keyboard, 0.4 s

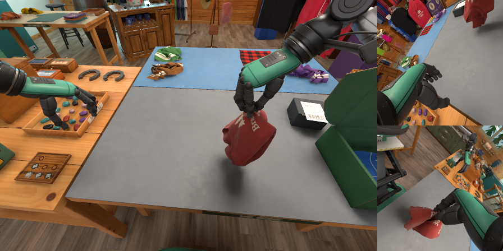R 146 253 287, 0 100 0, -100 0 -7, 0, tips 15 38 125, 25 50 126, 5 51 125, -13 47 121, -28 49 109. L -311 304 318, 0 100 0, -72 0 -70, 60, tips 15 -9 124, 21 -84 125, 4 -85 125, -13 -85 121, -28 -87 109. Base. Head 6 40. Camera 506, -1 73 69, 100 1 0

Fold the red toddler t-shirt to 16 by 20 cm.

R> d5 f1
